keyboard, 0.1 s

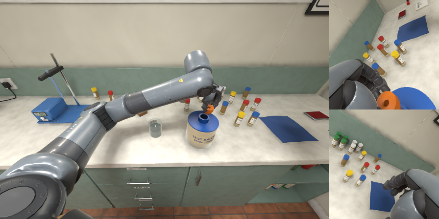R 461 167 239, 0 100 0, 36 0 93, 96, tips 17 -13 122, 29 106 123, 6 107 125, -18 107 121. L 190 328 427, 0 100 0, -79 0 -61, 31, tips 16 -22 123, 26 -71 125, 6 -69 124, -14 -43 57. Head 21 39. Camera 543, 0 62 78, 100 0 0

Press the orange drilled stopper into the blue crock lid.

L> a3 f3 x15 thumb -1 4 1 index 0 -2 0 middle 0 -2 1
